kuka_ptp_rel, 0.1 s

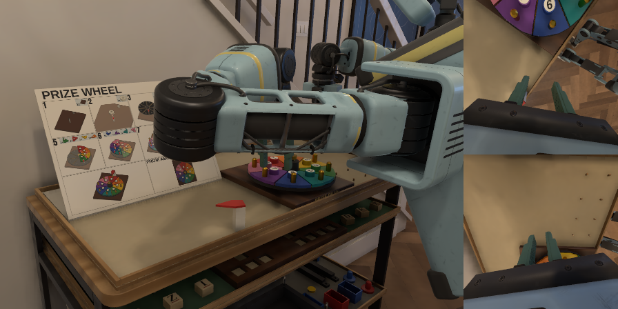R joints 129 33 -90 98 -82 94 -40, 520 -140 140, 0 0 -100, -97 -26 0, 21. L joints 122 70 -76 142 106 -95 5, 322 257 137, -4 -8 -100, -93 -36 6, 46. Torso joints 367. Base. Camera -234 851 408, 73 -61 -30, -64 -77 2

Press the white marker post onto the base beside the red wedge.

L: PTP_REL {A1 -1.49, A2 3.52, A3 0.43, A4 -0.58, A5 -0.45, A6 0.10, A7 -12.11}
